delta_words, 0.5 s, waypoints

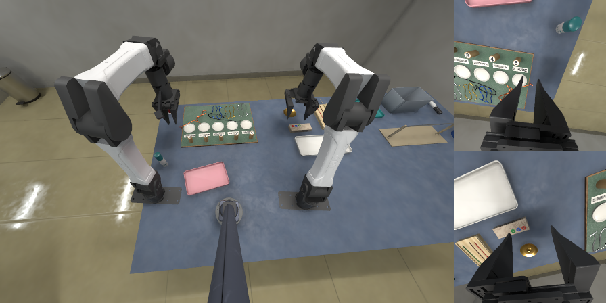R 314 510 481, -4 100 -4, -100 -4 4, 75. L -223 464 414, 5 100 -6, -100 5 -3, 26. Camera 620, 0 86 51, 100 0 0

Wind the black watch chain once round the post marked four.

L right 136 down 50 away 120 tipaway 13 cw 17 tipright 3 close 6
